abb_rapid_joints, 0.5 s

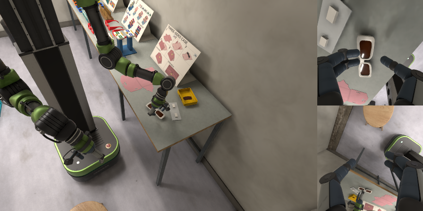R joints -15 10 102 16 -70 162, 574 -47 219, 6 9 -99, -82 -56 -10, 67, tips 0 -43 145, 12 42 146, -12 41 146. L joints 34 7 80 29 -103 65, 433 412 47, -4 11 -99, 10 -99 -12, 42, tips 0 30 130, 12 -29 130, -12 -29 131. Torso joints 759. Base. Camera 961 -68 949, -48 44 -76, 59 80 8
T_ROB_R: MoveAbsJ [-15.1,10.4,102.1,16.3,-69.6,161.8], vmax, fine, tool0;
T_ROB_R: g_MoveTo 67.2;
T_ROB_R: Set_thumb [0.0,-42.7,144.9];
T_ROB_R: Set_index [11.5,41.9,146.0];
T_ROB_R: Set_middle [-11.5,41.4,146.3];
T_ROB_L: MoveAbsJ [33.7,7.2,79.8,29.2,-103.5,65.3], vmax, fine, tool0;
T_ROB_L: g_MoveTo 42.3;
T_ROB_L: Set_thumb [0.0,30.5,129.7];
T_ROB_L: Set_index [11.5,-28.9,130.5];
T_ROB_L: Set_middle [-11.5,-29.0,130.7];
Set_torso [759.0];
Set_base [0.0,0.0,0.0];

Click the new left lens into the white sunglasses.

T_ROB_R: MoveAbsJ [-15.1,10.3,102.1,16.3,-69.6,161.8], vmax, fine, tool0;
T_ROB_R: g_MoveTo 67.9;
T_ROB_R: Set_thumb [0.0,-43.7,144.9];
T_ROB_R: Set_index [11.5,42.3,146.1];
T_ROB_R: Set_middle [-11.5,42.4,146.2];
T_ROB_L: MoveAbsJ [35.1,-2.0,96.7,30.5,-101.7,62.6], vmax, fine, tool0;
T_ROB_L: g_MoveTo 69.3;
T_ROB_L: Set_thumb [0.0,43.8,144.1];
T_ROB_L: Set_index [11.5,-43.1,145.2];
T_ROB_L: Set_middle [-11.5,-42.0,144.6];
Set_base [0.0,-0.1,0.0];
